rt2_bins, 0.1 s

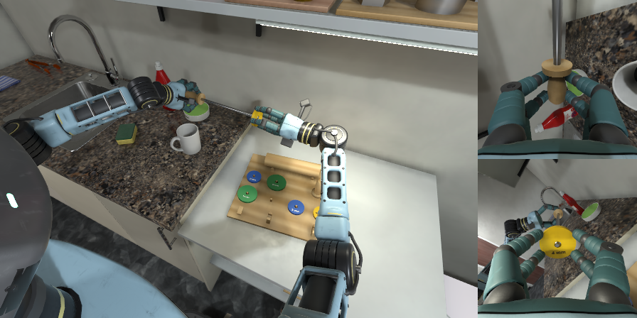R 647 -43 262, 23 97 -6, 62 -19 -76, 42, tips 19 -28 131, 19 30 131, -19 30 131, -19 -28 131. L 708 224 245, 84 -12 -53, -53 7 -85, 17, tips 19 16 130, 19 -17 131, -19 -20 131, -19 18 131. Base. Camera 92 -195 705, 63 26 -74, 35 -94 -3

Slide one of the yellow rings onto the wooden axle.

0 128 130 128 128 128 128 194 128 128 128 128 128 128 128 128 128 128 128 128 128 128 128 128 128 128 251 128 128 128 128 128 128 128 128 128 128 128 128 128 128 128
